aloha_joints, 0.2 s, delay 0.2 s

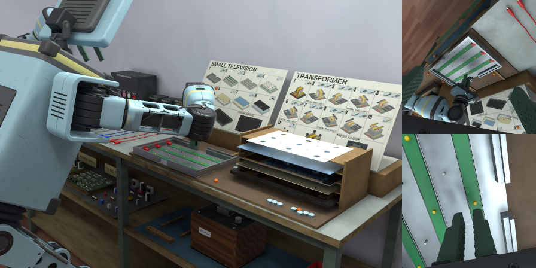R joints 107 28 -72 83 76 -100 142, 584 -160 860, 0 0 -100, 100 0 0, 12. L joints 145 59 -64 119 126 -93 15, 367 191 1174, 17 -45 -88, 86 50 -9, 110. Torso joints 357. Base. Camera -547 -1266 1353, 70 66 -28, 69 -72 3
[2.532, 1.025, -1.117, 2.085, 2.206, -1.618, 0.270, 1.00, 1.866, 0.487, -1.260, 1.452, 1.329, -1.737, 2.478, 0.11, 0.357, 0.000, 0.000, 0.000]

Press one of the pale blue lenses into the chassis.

[2.532, 1.025, -1.117, 2.085, 2.206, -1.619, 0.270, 1.00, 1.844, 0.815, -1.222, 1.718, 1.413, -1.752, 2.396, 0.24, 0.357, 0.000, 0.000, 0.000]
